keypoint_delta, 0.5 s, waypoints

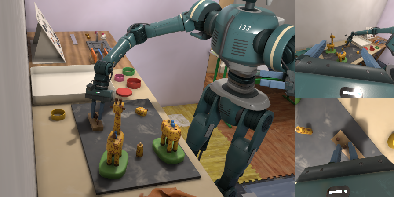R -150 788 1298, -7 94 -33, -98 -1 19, 23. L 425 442 1053, -95 7 30, 30 13 94, 110. Base. Camera 845, 4 46 88, 100 -9 0

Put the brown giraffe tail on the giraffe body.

R500499500477500505522500496 L500500500 B500500500
